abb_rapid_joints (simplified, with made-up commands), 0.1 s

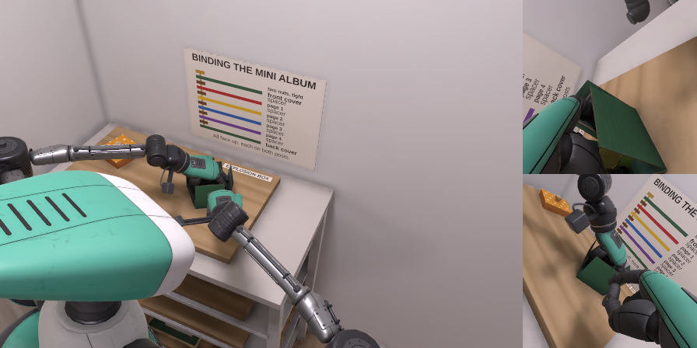R joints 90 17 -77 114 51 -62 42, 425 178 123, 13 21 -97, 52 82 25, 0, tips 32 78 94, 29 110 122, 6 40 64, -10 38 59, -22 38 54. L joints 91 91 -86 119 77 -38 -3, 520 345 45, 23 12 -97, -84 53 -13, 41, tips 15 -15 124, 23 -71 125, 7 -71 125, -10 -43 56, -22 -42 51. Torso joints 174. Base. Camera 15 -431 925, 50 56 -66, 76 -65 2
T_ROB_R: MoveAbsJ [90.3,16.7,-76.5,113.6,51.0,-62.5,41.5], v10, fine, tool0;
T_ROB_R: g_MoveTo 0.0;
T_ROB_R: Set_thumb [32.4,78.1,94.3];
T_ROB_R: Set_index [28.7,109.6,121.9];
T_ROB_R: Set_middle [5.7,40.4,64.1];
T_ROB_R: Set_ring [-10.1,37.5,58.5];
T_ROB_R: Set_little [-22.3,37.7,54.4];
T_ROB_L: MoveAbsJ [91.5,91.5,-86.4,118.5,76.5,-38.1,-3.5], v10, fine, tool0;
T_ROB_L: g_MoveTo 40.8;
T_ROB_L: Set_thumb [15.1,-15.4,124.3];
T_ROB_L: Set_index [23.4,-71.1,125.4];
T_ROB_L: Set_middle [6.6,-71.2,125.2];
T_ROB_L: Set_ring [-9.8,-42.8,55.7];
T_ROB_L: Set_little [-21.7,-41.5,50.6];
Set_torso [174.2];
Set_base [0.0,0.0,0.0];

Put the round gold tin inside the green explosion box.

T_ROB_R: MoveAbsJ [90.3,16.7,-76.6,113.4,51.0,-62.4,41.5], v10, fine, tool0;
T_ROB_R: Set_thumb [32.3,78.2,94.1];
T_ROB_R: Set_middle [5.7,40.4,64.0];
T_ROB_R: Set_ring [-10.1,37.6,58.5];
T_ROB_R: Set_little [-22.1,37.7,54.3];
T_ROB_L: MoveAbsJ [91.3,91.3,-86.6,118.3,76.3,-37.8,-3.4], v20, fine, tool0;
T_ROB_L: g_MoveTo 25.4;
T_ROB_L: Set_thumb [15.0,-21.6,123.3];
T_ROB_L: Set_index [23.5,-68.0,124.4];
T_ROB_L: Set_middle [6.0,-68.0,124.2];
T_ROB_L: Set_ring [-9.9,-43.0,55.5];
T_ROB_L: Set_little [-21.1,-40.8,51.1];
